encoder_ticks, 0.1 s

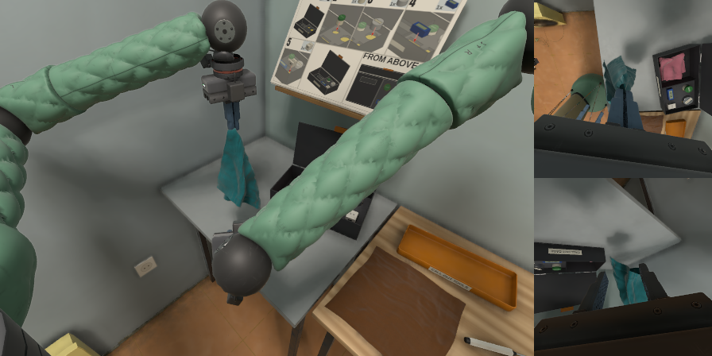R joints 112 -4 -118 135 -143 80 -52, 466 215 208, 69 35 -64, -46 89 0, 50. L joints 85 61 -67 121 97 -107 -70, 638 308 385, 0 0 -100, 76 -65 0, 3. Torso joints 706. Base. Head 20 39. Camera 143 36 676, 72 27 -64, 35 -94 0
3317,2004,707,3589,420,2962,1461,50,3016,2741,1289,3426,3154,825,1254,3,706,0,0,2048,2279,2490

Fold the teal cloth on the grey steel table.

3317,2004,707,3589,420,2962,1461,50,3016,2741,1289,3426,3154,825,1254,5,706,0,0,2048,2280,2489
